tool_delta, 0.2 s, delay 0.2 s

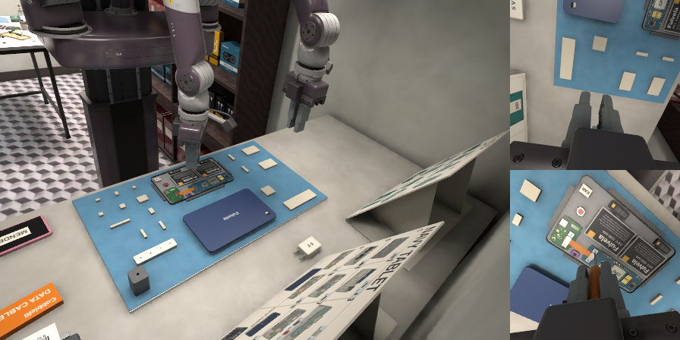R -93 481 638, 0 100 0, 5 0 100, 16. L 156 362 683, 0 100 0, -64 0 77, 14. Base. Camera 578, 9 60 79, 99 -14 0

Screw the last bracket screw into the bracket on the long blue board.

R498499500500500391493 L500500500 B500500500
